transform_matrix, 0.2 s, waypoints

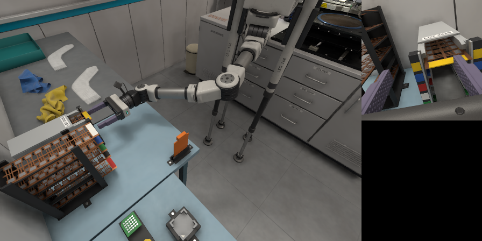R 968 -349 1010, 97 -24 -2, -24 -97 -1, 88. Base. Camera 1168 184 1519, -56 -37 -74, -56 83 1
matrix: 0.020 -0.236 0.972 0.968 -0.011 -0.972 -0.236 -0.349 1.000 -0.006 -0.022 1.010; gripper: 0.088
base: 0.000 0.000 0.000

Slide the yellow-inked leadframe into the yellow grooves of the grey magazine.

matrix: 0.020 -0.236 0.971 0.987 -0.012 -0.972 -0.236 -0.353 1.000 -0.007 -0.022 1.010
